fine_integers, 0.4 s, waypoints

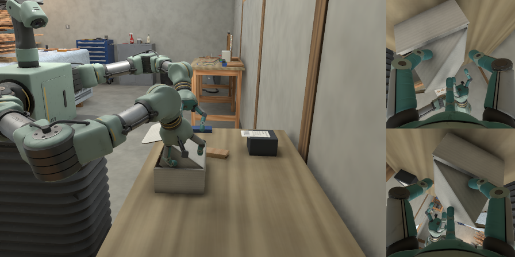R 544 -102 136, 16 58 -79, -98 19 -6, 80, tips 0 -48 147, 41 24 147, -42 24 147. L 540 82 146, 19 -62 -76, 97 26 3, 79, tips 0 48 147, 42 -23 147, -39 -25 147. Base. Camera 637 -989 503, -7 95 -31, 100 8 1
54419,-10245,13592,-16462,19598,4880,7956,0,-4791,14681,4051,2369,14655,-4201,2423,14687,54037,8236,14570,15441,19878,-5303,7878,0,4781,14686,4168,-2343,14676,-3913,-2521,14664,0,0,0

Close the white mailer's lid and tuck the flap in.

55630,-10404,14623,-19473,19780,1174,7825,0,-4809,14682,4151,2369,14655,-3808,2384,14567,50946,6880,20888,14156,22300,-4200,7952,0,4799,14687,4106,-2410,14620,-4113,-2421,14664,3,-5,2
